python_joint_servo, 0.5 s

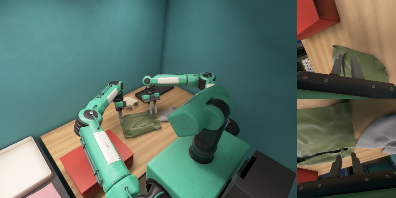R joints 95 50 -100 92 124 -99 65, 523 -270 69, -53 22 -82, -38 -93 0, 25. L joints 99 -6 -108 53 124 -105 116, 598 -61 76, -44 20 -88, 75 -46 -48, 22. Torso joints 549. Base. Camera -63 374 841, 56 -56 -61, -69 -72 3
right.servo_j([1.662, 0.874, -1.741, 1.612, 2.168, -1.733, 1.137])
right.gripper.move(0.025)
left.servo_j([1.730, -0.102, -1.894, 0.920, 2.167, -1.833, 2.020])
left.gripper.move(0.022)
torso.move(0.549)
base.move(0.000, 0.000, 0.000)

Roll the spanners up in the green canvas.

right.servo_j([1.723, 0.885, -1.732, 1.649, 1.900, -1.626, 1.142])
right.gripper.move(0.031)
left.servo_j([1.791, -0.058, -1.848, 1.039, 2.012, -1.632, 1.820])
left.gripper.move(0.029)
